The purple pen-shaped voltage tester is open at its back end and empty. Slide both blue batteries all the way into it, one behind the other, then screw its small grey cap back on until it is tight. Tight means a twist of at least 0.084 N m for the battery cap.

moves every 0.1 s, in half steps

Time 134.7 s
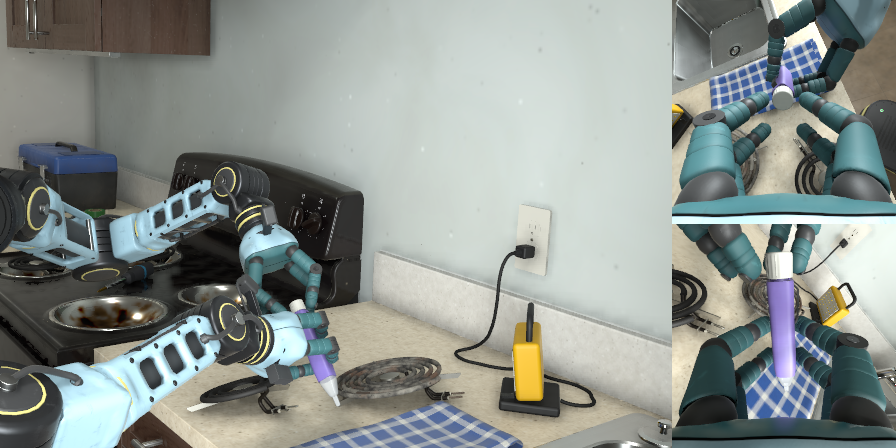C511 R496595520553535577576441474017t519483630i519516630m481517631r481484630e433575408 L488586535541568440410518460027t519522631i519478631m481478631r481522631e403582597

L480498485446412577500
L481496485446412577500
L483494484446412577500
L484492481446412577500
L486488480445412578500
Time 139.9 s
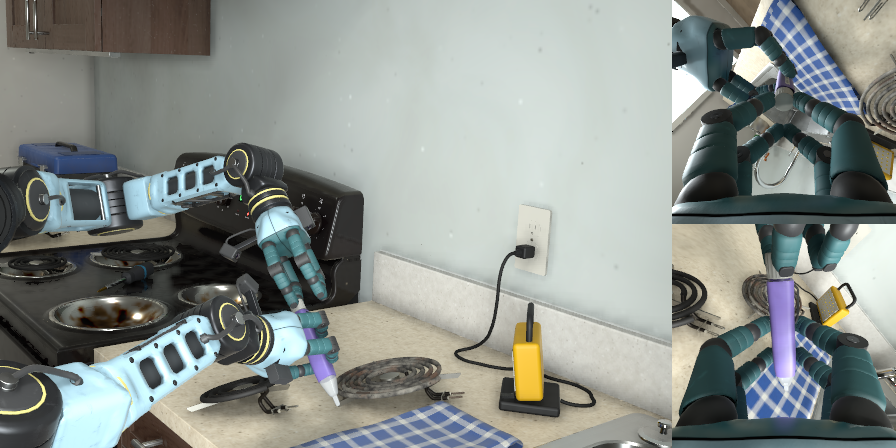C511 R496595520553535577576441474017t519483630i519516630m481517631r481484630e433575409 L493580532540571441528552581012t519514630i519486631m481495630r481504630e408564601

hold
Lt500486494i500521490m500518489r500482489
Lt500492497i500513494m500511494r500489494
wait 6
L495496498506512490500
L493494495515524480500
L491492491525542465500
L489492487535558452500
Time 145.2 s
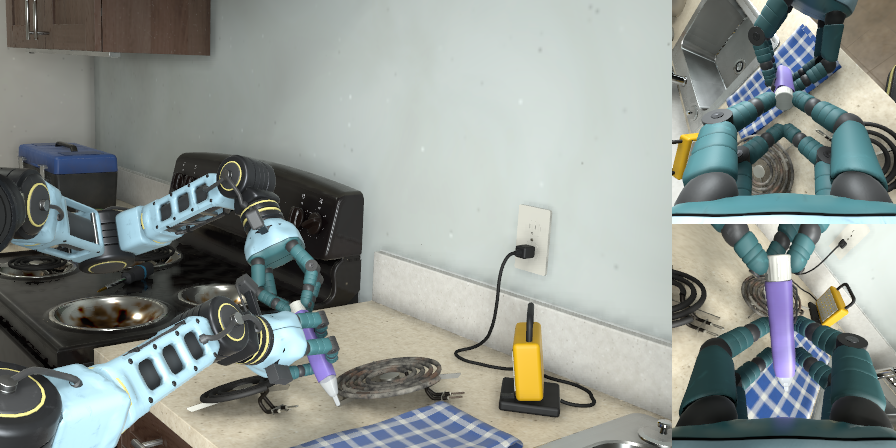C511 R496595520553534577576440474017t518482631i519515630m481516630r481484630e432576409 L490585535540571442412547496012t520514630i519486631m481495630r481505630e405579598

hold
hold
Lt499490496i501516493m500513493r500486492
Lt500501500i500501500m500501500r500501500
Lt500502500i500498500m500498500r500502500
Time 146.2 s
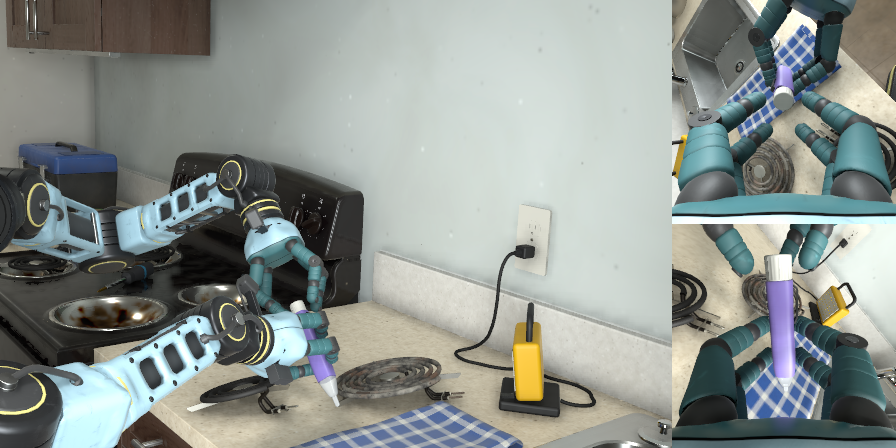C511 R496595520553535577576441474017t519482631i519515630m481516630r481484630e433575409 L490585535540571441412547497033t519524631i519475631m481479631r481521631e405579598

hold
Lr500501501
Li500501500m500499500
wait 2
L493494503t500504500i500496500m500496500r500504500
L490488507
L484478517i500497500m500496500
L480468523
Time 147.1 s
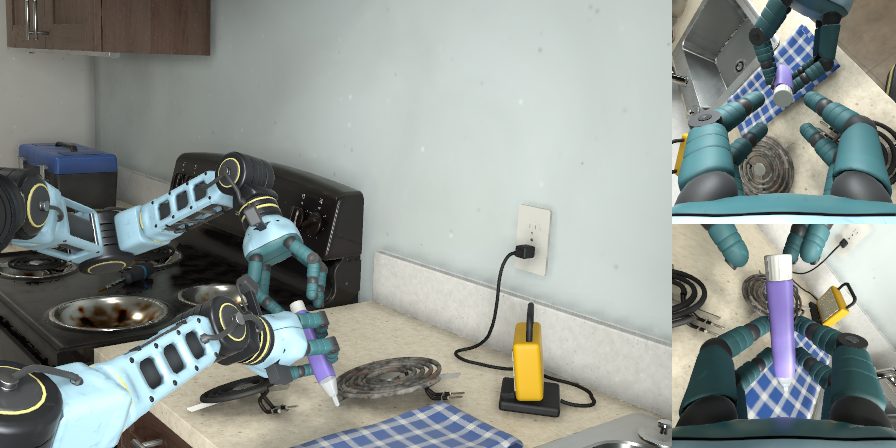C511 R496595520553535577576441474017t519482631i519515630m481516630r481484630e433575409 L489583537540571442412547497037t519527631i519473631m481474631r481526631e405579598

L478462528497498504500
R496498497501500502500 L478462528495494507500
R500496496505502506500 L485474520488488517500
R502494495511504514500 L496488511481484525500
R505492493519508524500 L504500503476480529500
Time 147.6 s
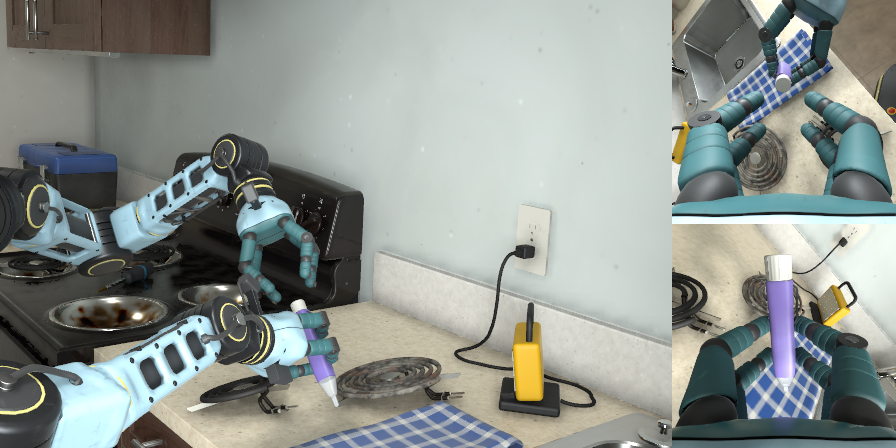C511 R496595520553535578578444473017t519482631i519515630m481516630r481484630e433575408 L486578542538570439409540489038t519527631i519473631m481473631r481527631e404579598

R508488489525510532500 L508506498474478533500
R508488489529512537500e498504496 L508508498472476534500
R506488490530512539500e498504496 L508508498472476534500
R506488490530510539500 L508508498472476534500
R505488493531510541500 L508508498472478534500
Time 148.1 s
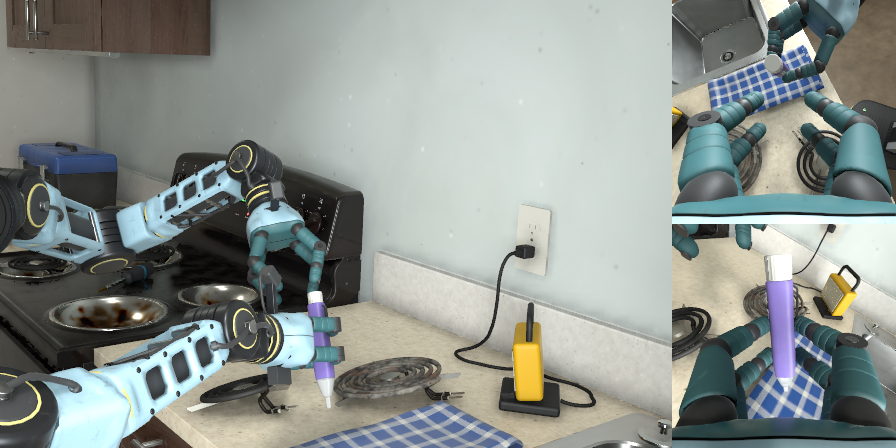C511 R498593518550533580586470458017t519482631i519515630m481516630r481484630e432576408 L488579541532566432406514470038t519527631i519473631m481473631r481527631e405578598

R505488493531510541500 L509508500472478534500
R504490494531508541500 L509506500472478534500
R504488494528508540500 L509506500472478534500
R502490495529508541500 L509506500472478534500
R503490496529508541500 L509508500473478535500
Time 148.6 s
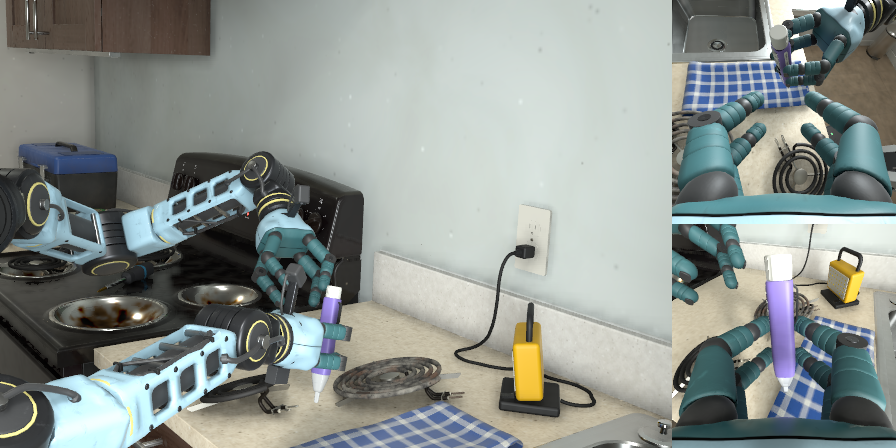C511 R499591517546529584587505450017t519482631i519515630m481516630r481484630e431578407 L490581542528559424412484456038t519527631i519473631m481473631r481527631e406579597

R501492497529506541500t499527486m501458469 L509508500473480535500
R502490499529506541500 L510506502473480535500
R500490500529506541500 L510506502472480534500
R500490500529506541500e495512507 L508506503472480534500
R500490500529506541500 L508506503473480535500
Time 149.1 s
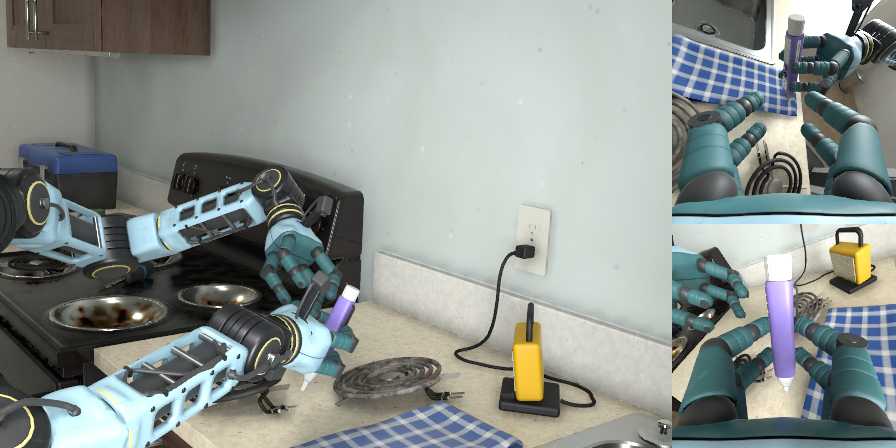C511 R500590518542525587578539451017t518483630i519515630m481516630r481484630e430581409 L493582542525550417426455450038t519527631i519473631m481473631r481527631e407581596

R500492500529506541500 L508506503473480535500
R498492501527506542500 L511504504473480535500
R498492501527506542500 L511506504473480535500
R496492502527504542500 L511504504473482535500
R496494502527504542500 L509504505474482537500
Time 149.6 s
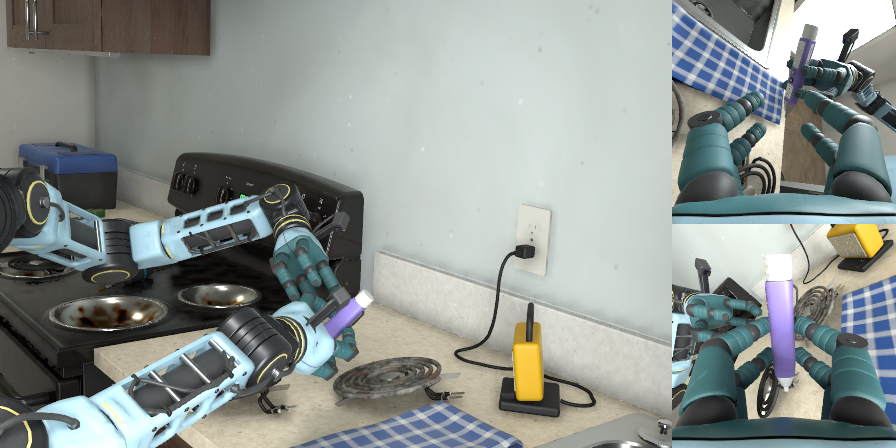C511 R501588518539519590560569459017t518483630i519515630m481516630r481484630e429584410 L495584543525540412448429453038t519527631i519473631m481473631r481527631e408582595

R497492504527504542500 L509504505474482537500
R497492504525506543500 L509504505474482537500
R497492504525506543500 L510504506474482537500
R495494504525506543500 L510502506474482537500
R495494504525504543500e496508511 L510502506474482537500
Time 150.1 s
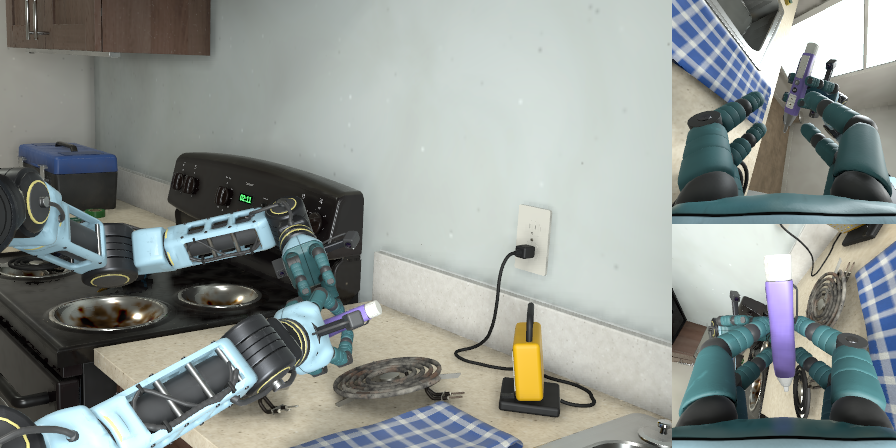C511 R501587519537514592535590472017t518483630i519515630m481516630r481484630e428587413 L498584544527530409474411463038t519527631i519473631m481473631r481527631e408584594

R495494504526504545500 L510502506474482537500
R495494504526504545500 L510502506475482539500
R495494504525504543500 L511502508476482538500
R494494505524506544500 L511502508476482538500
R494494505524506544500 L512500510476482538500
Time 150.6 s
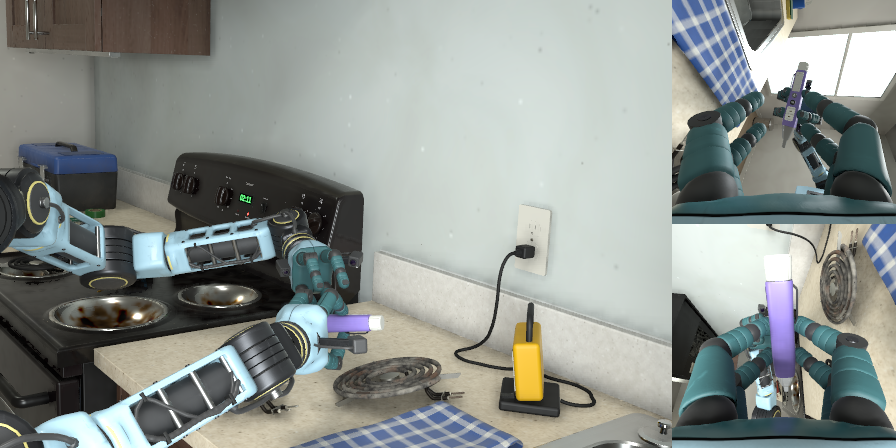C511 R500586521536509593504599489017t518483630i519515630m481516630r481484630e427589414 L501585546531522408504403478038t519527631i519473631m481473631r481527631e408584594

R494492505524506544500 L511500508476482538500
R495494507524504544500 L510500506478484537500
R495494507524504544500 L508500498480484536500
R495494507521504539500 L505500482484488528500
R494494505518504533500 L502500463491492518500
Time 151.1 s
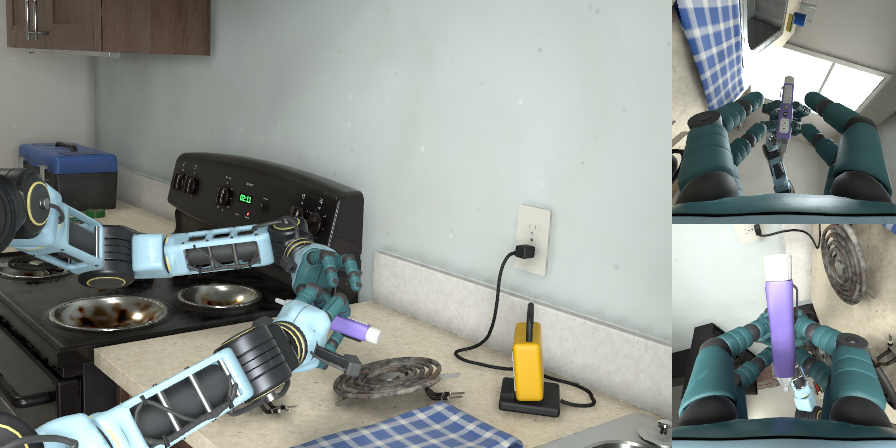C511 R500585522537505593474596505017t518483630i519515630m481516630r481484630e427589415 L503585547536517408530405494038t519527631i519473631m481473631r481527631e407584595

R494496501510502522500 L500500453495496509500
L500500453
R496498497 L497500466
L498498481
hold
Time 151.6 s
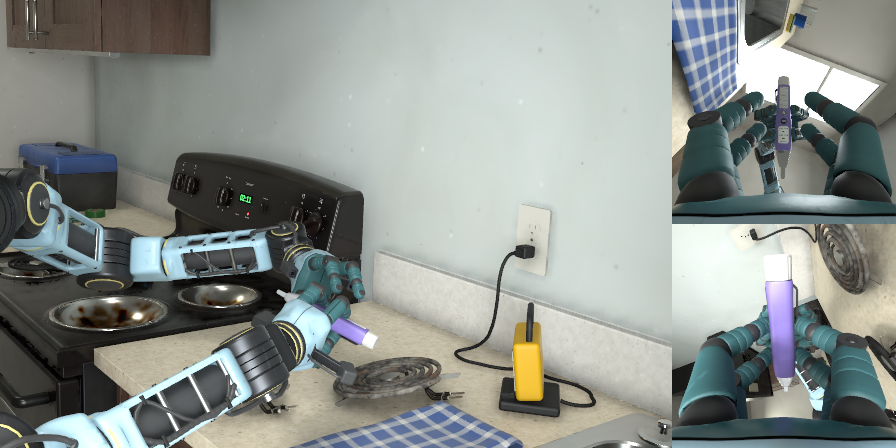C511 R500585523538504593465593510017t518483630i519515630m481516630r481484630e427589415 L504586540537517409534406497038t519527631i519473631m481473631r481527631e407585594

L496498497
hold
L496498497
hold
L498498496
L499498489
L503500479502502499500
L505500464504504498500
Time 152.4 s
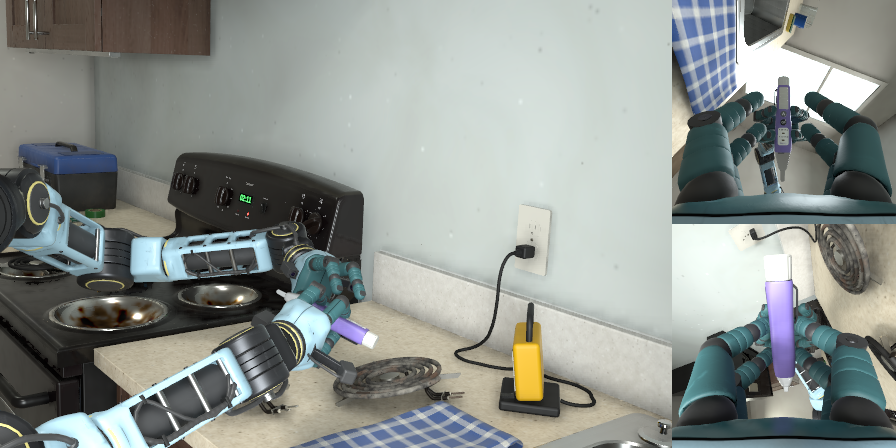C511 R500585523538504593465593510017t518483630i519515630m481516630r481484630e427589415 L504586538537517409534406496038t519527631i519473631m481473631r481527631e408585594

L508502456505504496500
L503500456
L499500461503502496500
L495498467
L490498471
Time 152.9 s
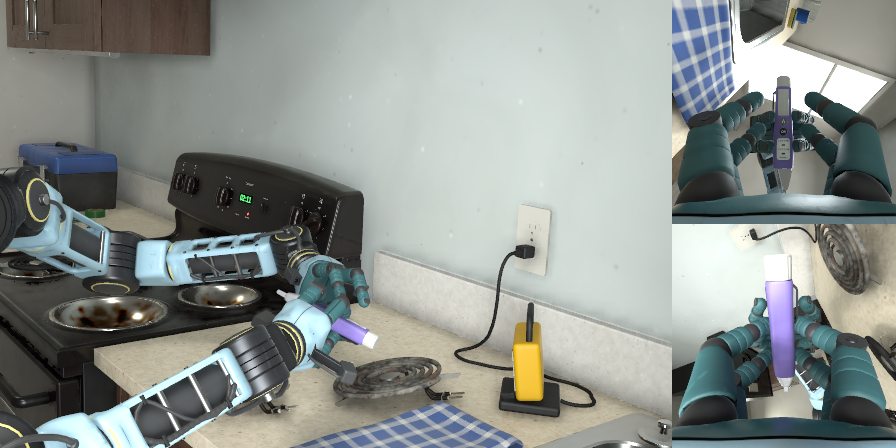C511 R500585523538504593465593510017t518483630i519515630m481516630r481484630e427589415 L505586530535518408532405494038t519527631i519473631m481473631r481527631e410586592

L490498476
L490498480
hold
Rt501528486m500458470r500543466
hold
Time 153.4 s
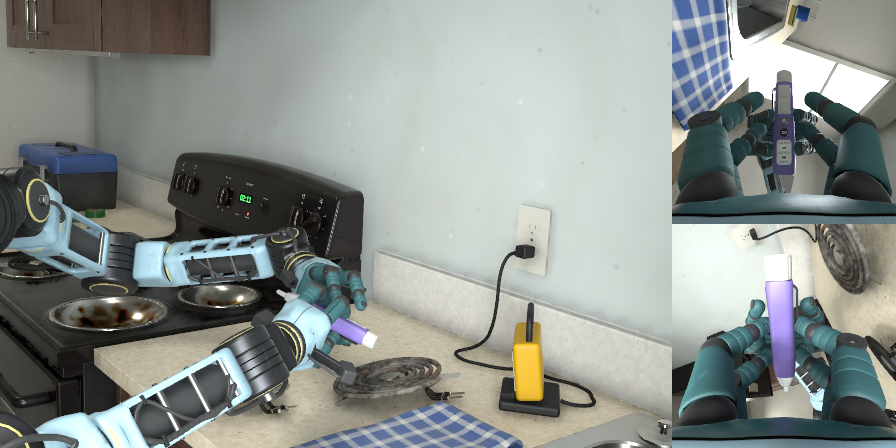C511 R500585523538504593465593510017t518483630i519515630m481516630r481484630e427589415 L504586527535518408532405494038t519527631i519473631m481473631r481527631e410586592

hold
Lm500509501r500491501
Lm500508502
Lm500508502r500491501
Lm500510500r500489500
Lm500513499r500489499
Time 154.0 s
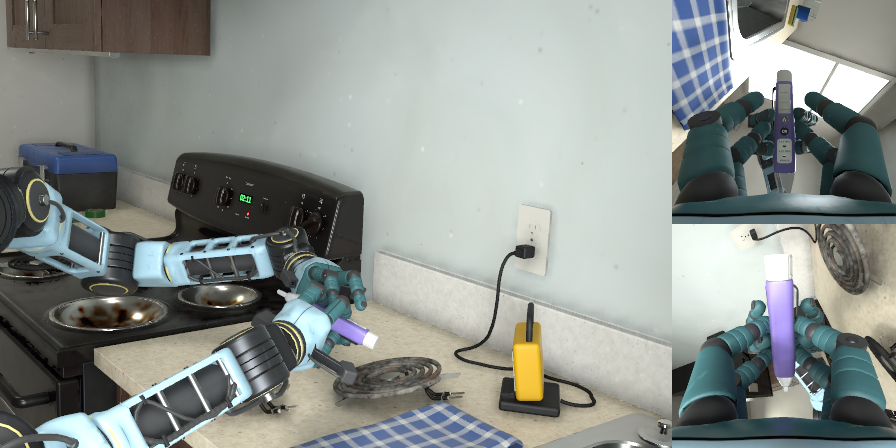C511 R500585523538504593465593510017t519483630i519515630m481516630r481484630e427589415 L504586527535518408532405493038t519527631i519473631m481478634r481519633e410586592

Lm500514498r500488498
Lr500487497
Lm500514496
Lm500517494
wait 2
Rt500515494i500478490m500476488r500525487
Rt500499500i500499500m500501500r500501500 Lr500487496
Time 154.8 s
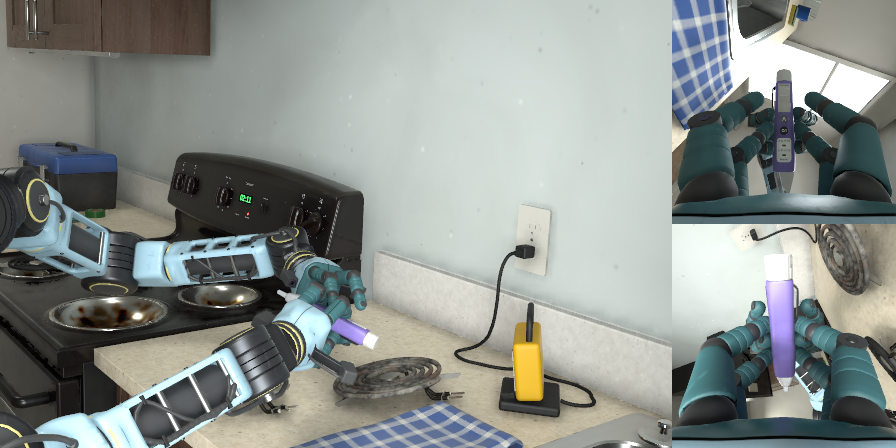C511 R500585523538504593465593510017t519483630i519515631m481517630r481484630e427589415 L504586527535518408532405494038t519527631i519473631m481483634r481517634e410586592

Rt500498500i500502500m500502500r500498500
Rt500496500i500504500m500503500r500496500
Rt500496500i500504500m500503500r500495500
Ri500503500m500503500
Rt500499500i500503500m500504500
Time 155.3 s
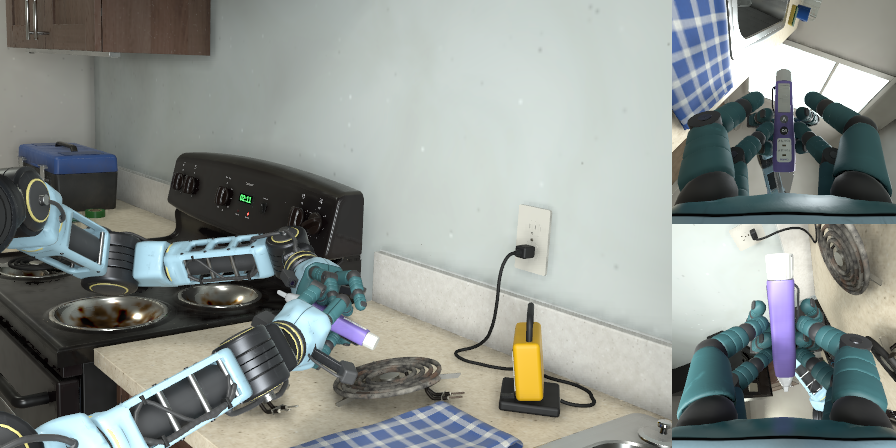C511 R500585523538504593465593510026t519477631i519519631m481520630r481482630e427589415 L504586527535518408532405494038t519527631i519473631m481482634r481517634e410586592

Ri500503500r500495501
Ri500503500m500505501r500494501
Ri500503500r500493501
Ri500503500m500505501r500493501
Rm500505501r500493502
Rm500506501r500492502
hold
Rr500492502
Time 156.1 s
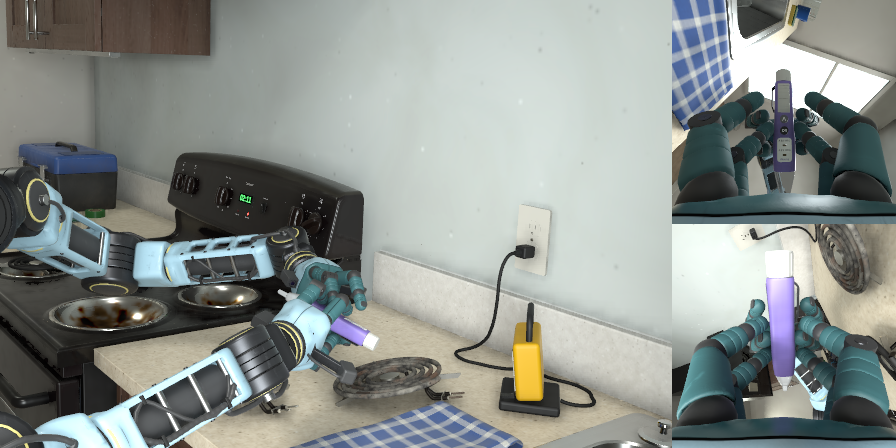C511 R500585523537504593465593510030t519477631i519523631m481521630r481480630e427589415 L504586527535518408532405494038t519527631i519473631m481483634r481517634e410586592

R495498494i500499500 L498498501
R491498486m500506501r500491502 L499498507
R488496475e498496474 L503498514
R485496465m500504501e498496463 L505498520502500499500
R481496456i500501500m500498500r500501500 L506500522
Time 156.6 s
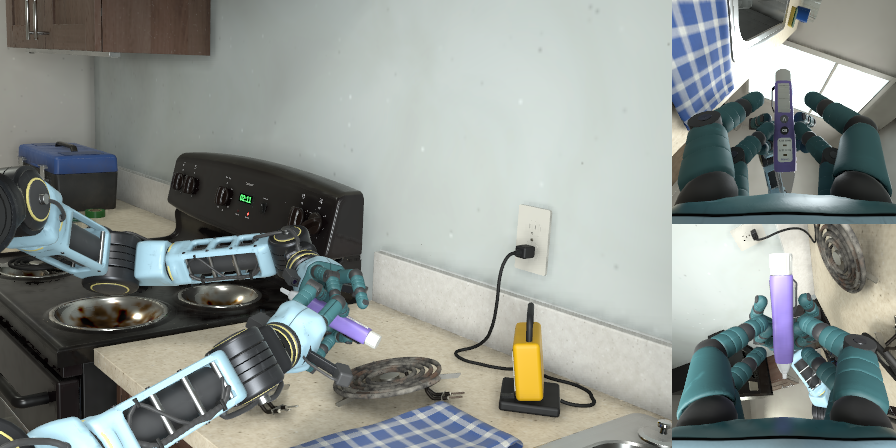C511 R498585519538504592465593510029t519477631i519522631m481527631r481472632e427589412 L505586530535518408532405493038t519527631i519473631m481483634r481517634e410586592

R477496449t500499500r500503499 L508502525506498499500
R476494436502500499500r500504499 L512506534512498497500
R476488423504500500500 L517510543521496492500
R471476408506498499500r500501500 L521516552530496488500
R465462397508498498500 L523520560538494486500
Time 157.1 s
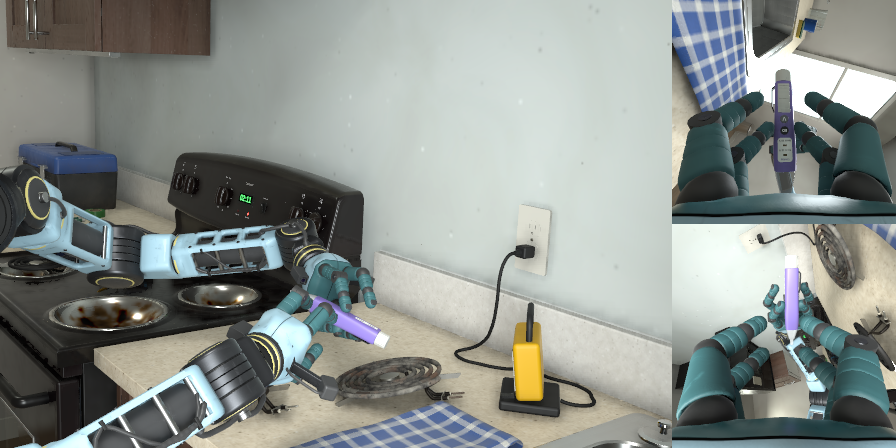C511 R494583507538503592465593512031t519476631i519523631m481524631r481476631e422590399 L508588537537525411529405485038t519527631i519473631m481483634r481518634e412583593

R453452394 L525522566543492483500
R443444397502498499500 L528522571546492484500
R433438404 L527522574546492484500
R429438410496498500500 L528520575546492484500
R433444421496498500500 L526518576548492484500
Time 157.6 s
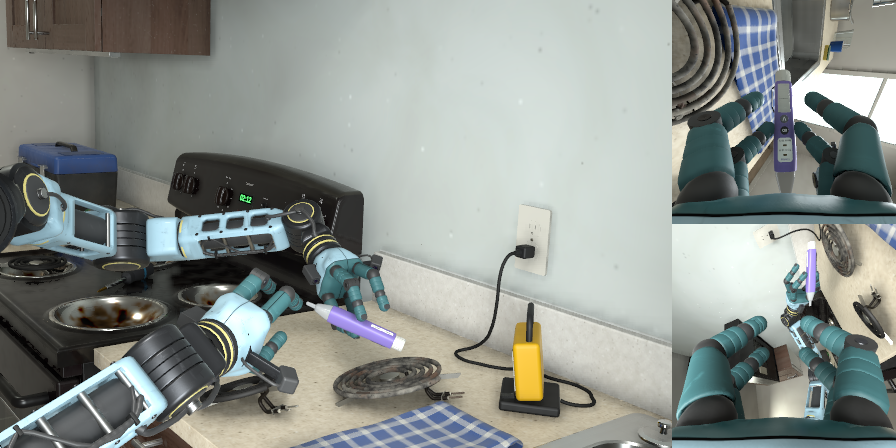C511 R482572485538502592465593512031t519476631i519523631m481524631r481476631e413585379 L515594553546548425519412456038t519527631i519473631m481483634r481518634e413577596

R443452437496500500500 L526516576548492484500
R460468459 L525514579548492485500
L526512581548492485500
R489492492500498500500 L525510583548490485500
L526508585548490485500
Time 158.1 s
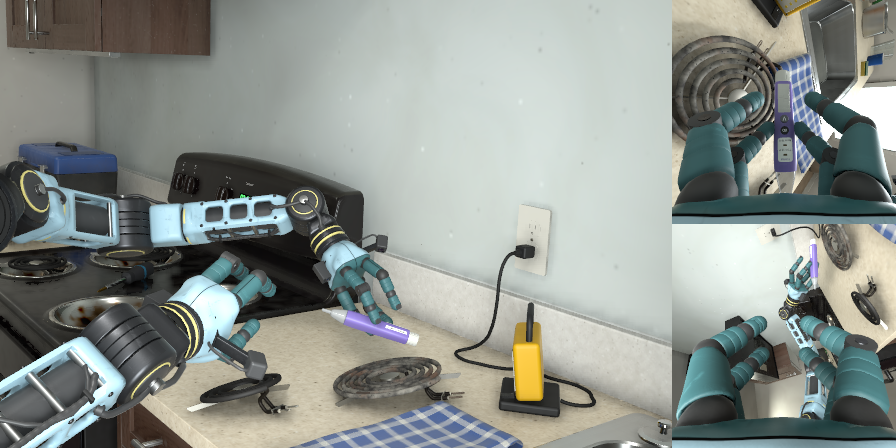C511 R476567479538504592465593511031t519476631i519523631m481524631r481476631e407580370 L521597569555564446513429430038t519527631i519473631m481483634r481518634e414572597

L524506586548490488500
L523502589548492488500
L521500590548492490500
L523498593550492489500
L522496596550492489500
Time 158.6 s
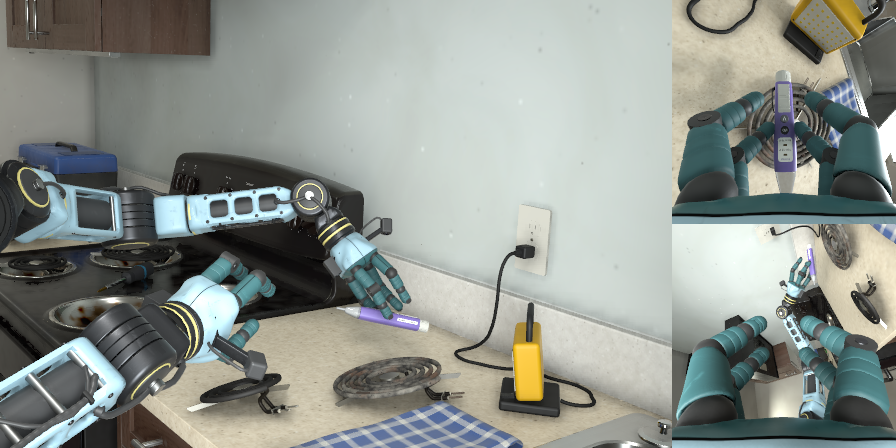C511 R476567479538504592465593511031t519476631i519523631m481524631r481476631e407580370 L527599588563573472513455412038t519527631i519473631m481483634r481518634e416569597

L523492598550494489500
L522490600548494490500
L521486603548494490500
L520482606549494492500
L518478611551496491500
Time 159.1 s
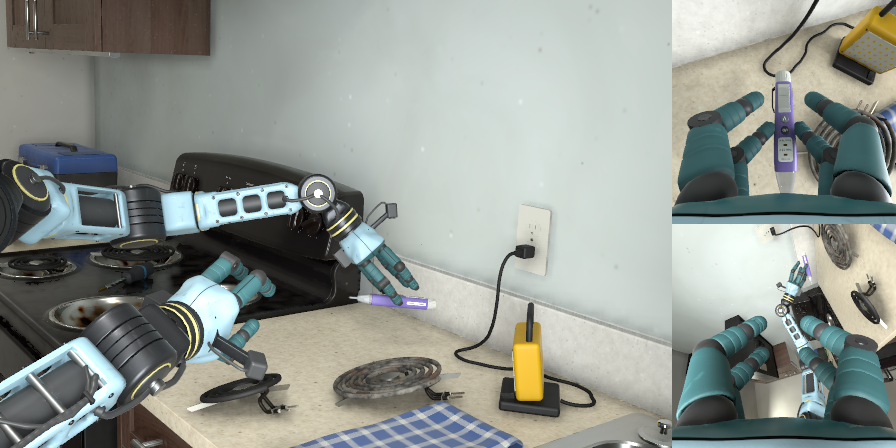C511 R476567479538504592465593511031t519476631i519523631m481524631r481476631e407580370 L532597610568573498514485402038t519527631i519473631m481483634r481518634e419567596

L518474616552496493500
L518472616550498493500
L515470604544498494500
L511474586538498495500
L505480556525498497500
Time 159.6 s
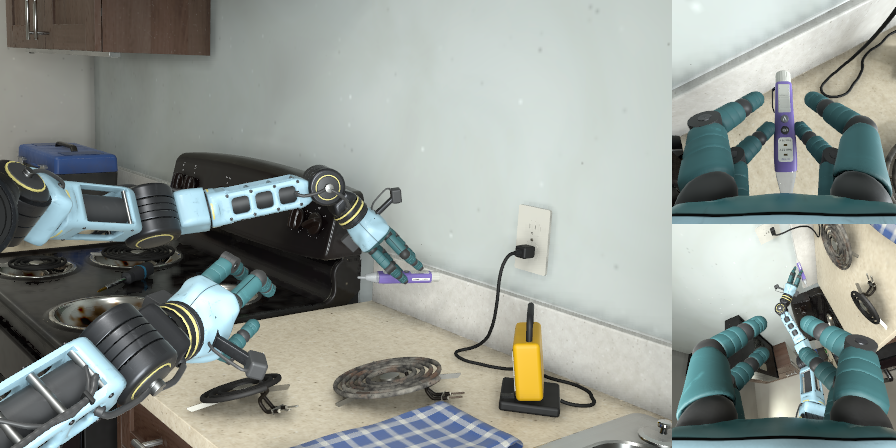C511 R476567479538504592465593511031t519476631i519523631m481524631r481476631e407580370 L536592632571567520515514402038t519527631i519473631m481483634r481518634e425566593

L502488528514498497500
hold
hold
hold
hold
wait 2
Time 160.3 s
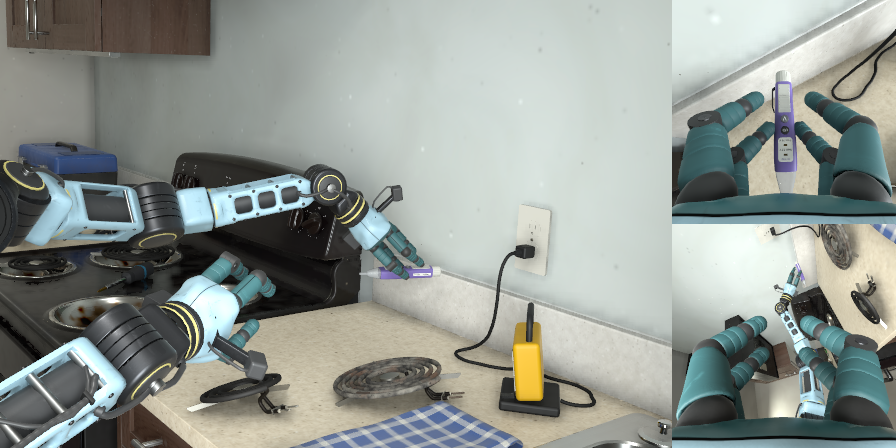C511 R476567479538504592465593511031t519476631i519523631m481524631r481476631e407580370 L536591634571566523515518403038t519527631i519473631m481483634r481518634e426565592

hold
L496496497
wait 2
R497502499 L496500497
R497514499e504508500 L496512497e505520496
R497532499e504526498 L496530497e505536496
R496550497e502546499 L496550497e503552496
R498564496e499562503 L496564497e501560497
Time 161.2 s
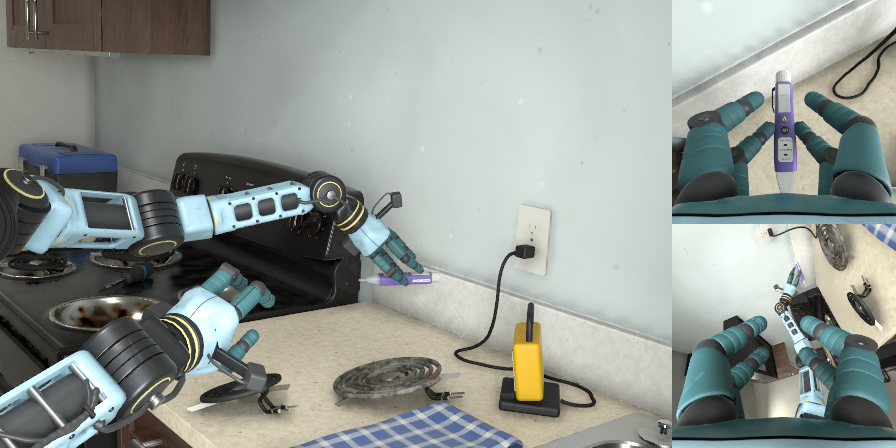C511 R476571479538504592465593511031t519476631i519523631m481524631r481476631e407583370 L536595634571566523515518403038t519527631i519473631m481483634r481518634e427570592

R498564496e499564503 L496562497e501560497
R496560497e502562504 L496558497e504558498
R497556499e502560504 L496554497e504558498
R497556499e502558504 L496554497e504558498
R497552499e504556503 L496552497e504556498
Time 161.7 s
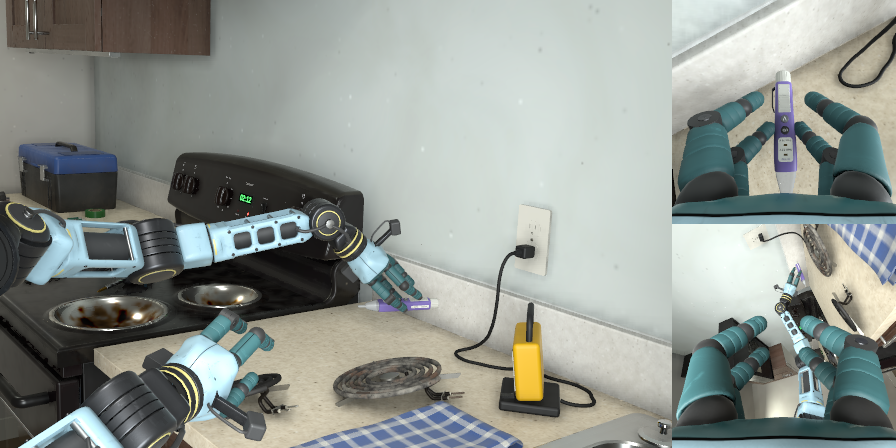C511 R476584479538504592465593511031t519476631i519523631m481524631r481476631e407595370 L536608634571566523515518403038t519527631i519473631m481483634r481518634e426581592

R496542497e506548499 L496542497e505554497
R496526497e504534500
R496510497
hold
hold
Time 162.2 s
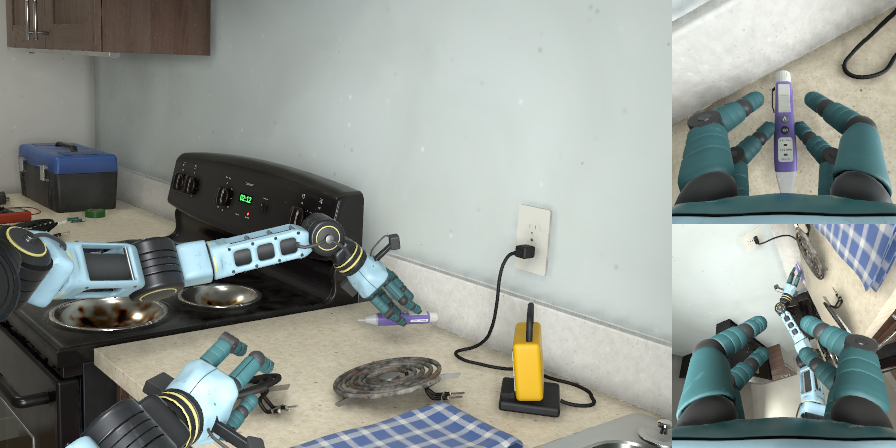C511 R476589479538504592465593511031t519476631i519523631m481524631r481476631e407601370 L536613634571566523515518403038t519527631i519473631m481483634r481518634e426588592

hold
hold
L500504500499502498500
L502508504
L503514507497504499500
L504516509495504498500
